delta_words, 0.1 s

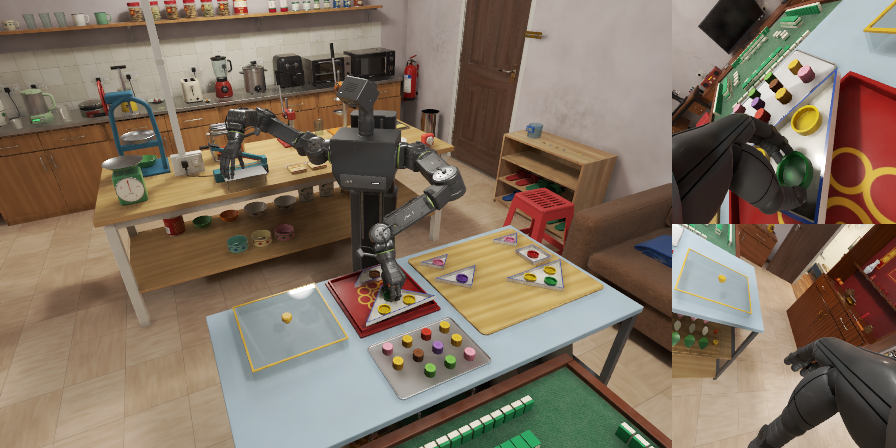R -405 601 1453, 0 100 0, -27 0 -96, 81, tips 13 -10 103, 18 89 104, 3 90 105, -11 90 102, -24 88 86. L 140 881 1038, 0 100 0, -40 0 92, 33, tips 12 -14 104, 20 -61 105, 5 -60 105, -8 -36 47, -17 -32 45. Base. Camera 934, -2 50 86, 100 4 0

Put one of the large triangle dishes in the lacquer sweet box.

R right 1 tipaway 0 L left 3 tipaway 0 close 14t502473492i498514497m500513495r500500500l500500500 B500500500
